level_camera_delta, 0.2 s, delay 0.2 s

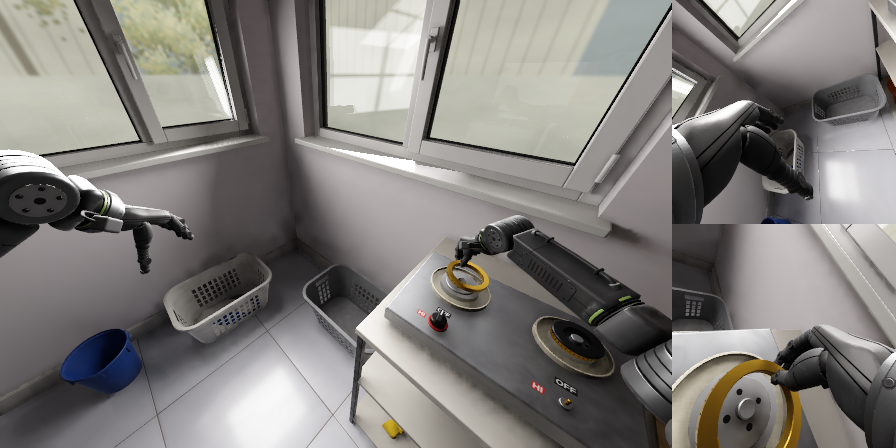R 375 467 490, 1 100 0, 10 0 99, 4, tips 12 30 105, 20 46 105, 5 47 105, -9 36 47, -18 35 43. L -327 288 333, 0 100 0, -23 0 -97, 81, tips 13 10 103, 18 -89 104, 3 -90 105, -11 -90 102, -24 -88 86. Base. Camera 1374, 0 56 83, 100 0 0

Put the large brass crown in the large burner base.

R494532502497500498496t509551453i494473483m498476483r500500500l500500500 L500500501 B500500500
